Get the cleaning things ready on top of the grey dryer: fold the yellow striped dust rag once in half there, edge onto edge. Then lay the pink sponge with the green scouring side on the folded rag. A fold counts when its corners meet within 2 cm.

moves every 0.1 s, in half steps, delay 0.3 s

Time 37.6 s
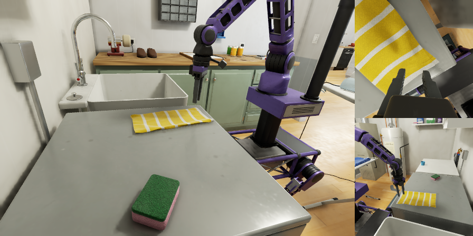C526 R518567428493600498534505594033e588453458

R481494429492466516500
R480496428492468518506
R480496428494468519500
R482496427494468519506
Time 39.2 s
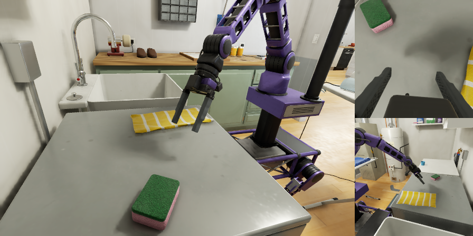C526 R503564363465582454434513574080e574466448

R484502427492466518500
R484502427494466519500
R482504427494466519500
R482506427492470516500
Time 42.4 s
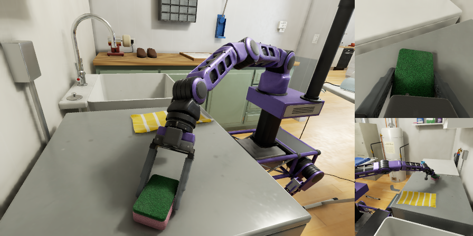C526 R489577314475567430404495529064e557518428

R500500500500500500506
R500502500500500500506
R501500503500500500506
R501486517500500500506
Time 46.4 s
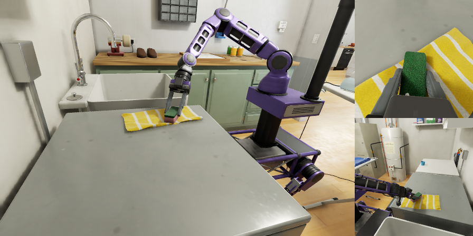C526 R495576413478567429404500529040e553488520

R499500502500500500528
R501496503
R501494504
R502494507
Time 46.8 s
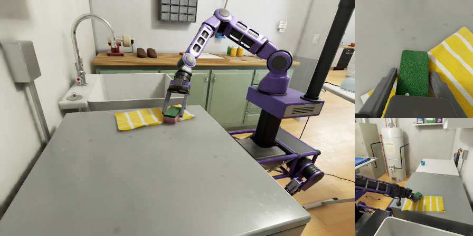C526 R494576413478567429404500529073e553488520

R504488514
R510476527
R518462540500500500504
R528450549
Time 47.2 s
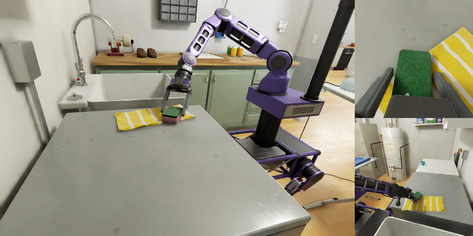C526 R495574415478567429404500529073e554487522

R537444554500500500504
R543444554
R543450548
R540460538
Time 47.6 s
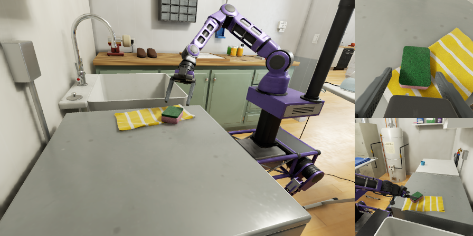C526 R501564425478567429404500530079e564480531

R530474525
R513490511
R501498503
hold
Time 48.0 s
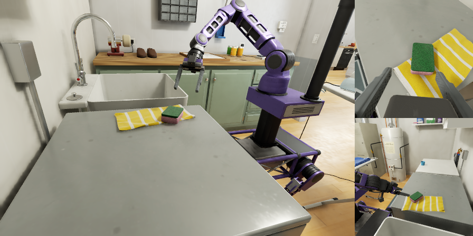C526 R509555434478567429404500530079e577474538

hold
R484514486500498500500
R468530470500494500500
R456546454500492500500
R453556444500492500500
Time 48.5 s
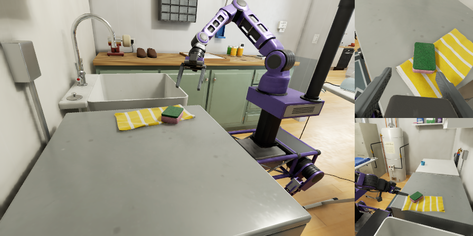C526 R509555434478567429404500529079e575475538

R457564438
R468562439
R479548449
R487534462
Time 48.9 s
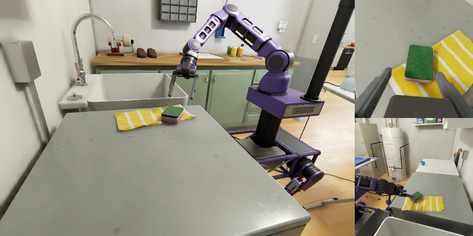C526 R499566423483567427403501524079e559486529

R494516481
hold
hold
R500500500502500501496
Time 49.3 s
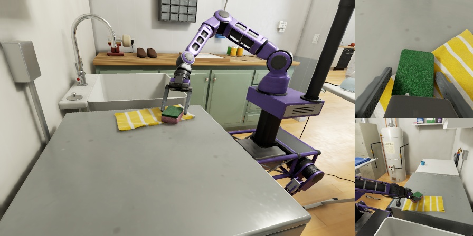C526 R495576413483567427403500524079e552491521

hold
R500500500500500500496
hold
R500500500500500500496
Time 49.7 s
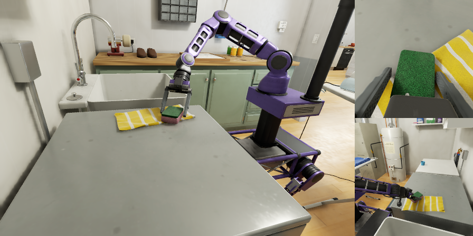C526 R495576413482567428403500524075e552490521

hold
R500500500500500500496
hold
R500500500500500500496
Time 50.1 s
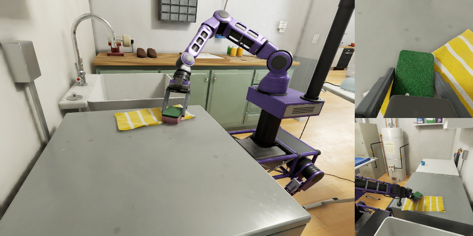C526 R495576413482567428403500524067e552490521

hold
R500500500500500500496
R500500500500500500506
R500500500500500500506
R500500500500500500506
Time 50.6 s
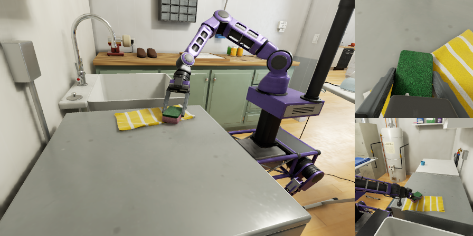C526 R495576413482567428403500524063e552490521

R501502498500500500506
R503502497500500500506
R506502489500500500506
R511502480500500500506
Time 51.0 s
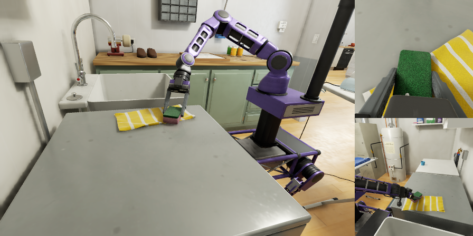C526 R495576413482567428403500524058e552490521

R515502473500500500506
R516500470500500500506
R514500469500500500506
R511498474500500500506
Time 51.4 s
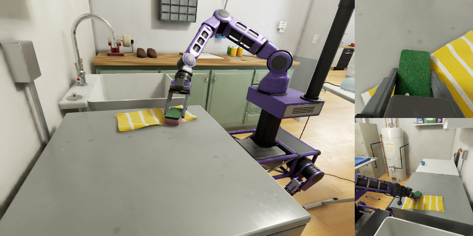C526 R497576409482567428403500524054e551489518

R496484488500500500506
R479470501500500500506
R454470512500500500506
R436480515500500500506
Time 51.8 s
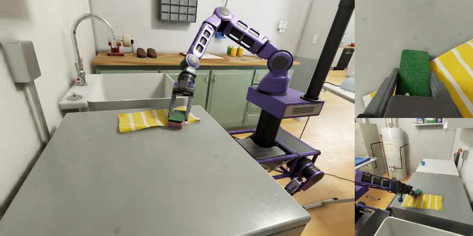C526 R499575404482567428403500524051e551487514

R439496513500500500506
R454504510500500500506
R477506507500500500506
R492502504500500500506
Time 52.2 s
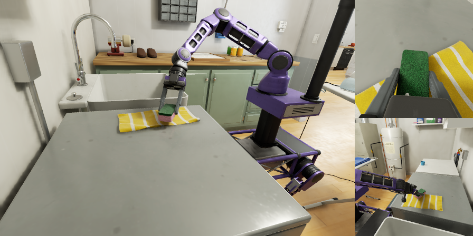C526 R487570406482567428403500524048e549490514

R500500500500502500506
R500500500500500500506
R499502504500500500506
R493504521
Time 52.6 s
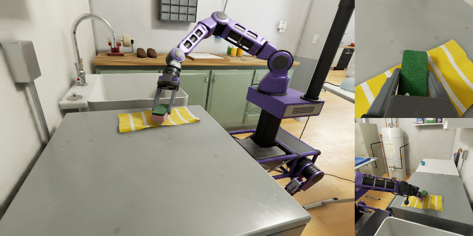C526 R484571407482567428403500524046e548492514

R490510537500500500506
R492520531
R495526515500500500506
R498518506
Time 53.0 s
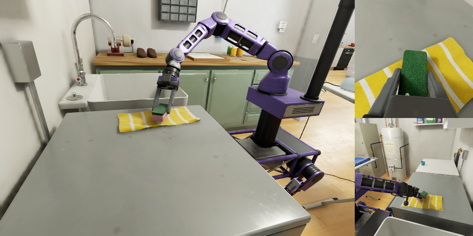C526 R483572412482567428403500524044e549493517

R499506502500500500506
hold
R500502500500500500506
hold
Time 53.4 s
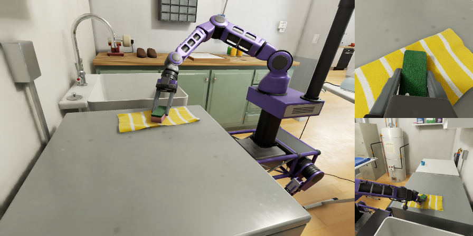C526 R482576414482567428403500524042e548496518

R500502500500500500506
R500500500500500500526
hold
R499500502500500500528
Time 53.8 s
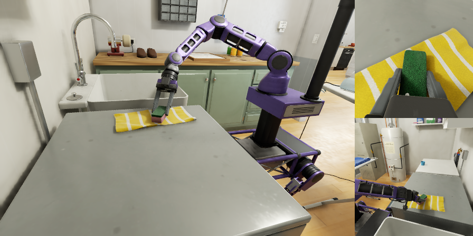C526 R483576414482567428403500524041e548496519

R501498503
R501496504
R501494504
R503488511
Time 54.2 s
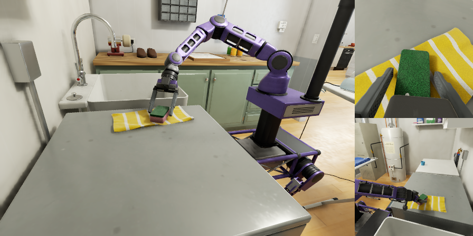C526 R483576414482567428403500524073e548496519

R509476524
R515464537500500500504
R524454548
R531446554500500500503
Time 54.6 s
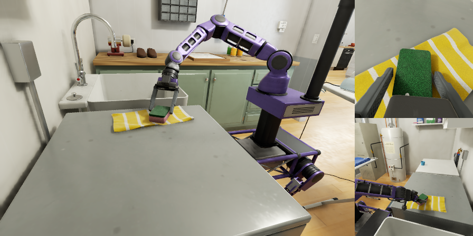C526 R483573417482567428403500524073e550494521

R539444555
R543448550
R539458540
R533470528
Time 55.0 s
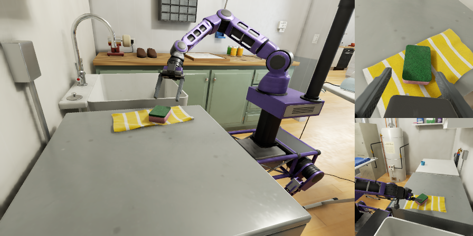C526 R490562429482567428403500524079e560486531

R517486512
R503496503
hold
hold
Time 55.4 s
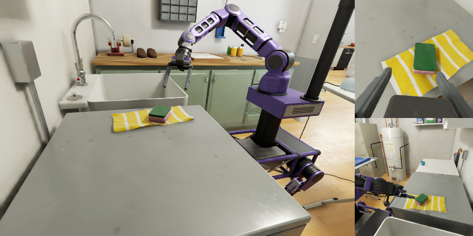C526 R497555435482567428403500524079e569481536

hold
hold
hold
hold
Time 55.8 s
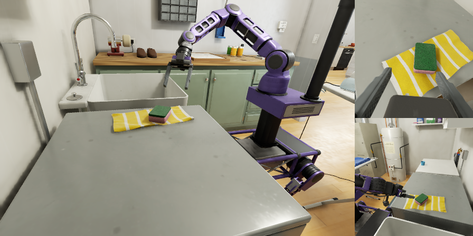C526 R496555435482567428403500524079e569481537

hold
hold
hold
hold
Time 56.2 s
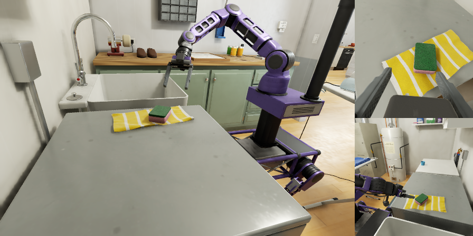C526 R496555435482567428403500524079e569481537

done
